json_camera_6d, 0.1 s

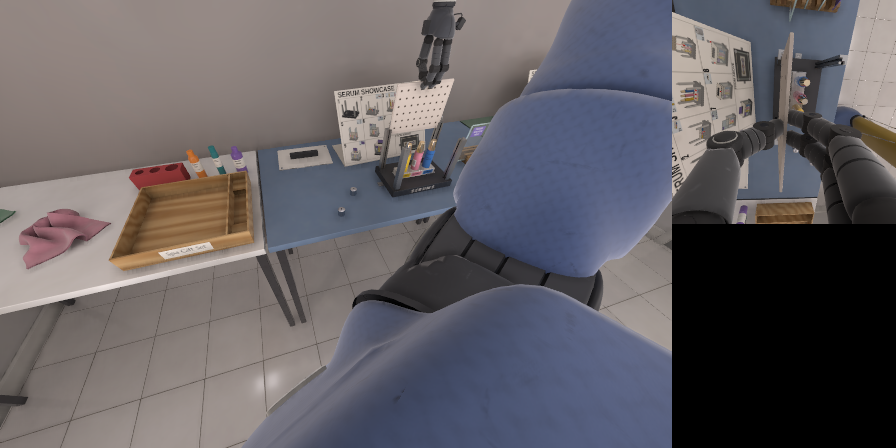R 301 -474 745, 2 71 70, 28 67 -69, 0, tips 0 -10 176, 15 11 177, -15 11 177. Base. Head -47 48. Camera 593, 0 -66 -75
{"arm": {"position": [0.301, -0.474, 0.745], "rotation": [0.961, -0.210, 0.179, 0.275, 0.673, -0.687], "gripper": 0.000, "thumb": [0.000, -0.010, 0.176], "index": [0.015, 0.011, 0.177], "middle": [-0.015, 0.011, 0.177]}, "base": [0.000, 0.000, 0.000], "head": [-0.814, 0.843]}

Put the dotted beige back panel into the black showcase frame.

{"arm": {"position": [0.301, -0.460, 0.762], "rotation": [0.961, -0.211, 0.179, 0.276, 0.673, -0.686], "gripper": 0.000, "thumb": [0.000, 0.009, 0.167], "index": [0.015, -0.005, 0.171], "middle": [-0.015, -0.004, 0.171]}, "base": [0.000, 0.000, 0.000], "head": [-0.814, 0.843]}
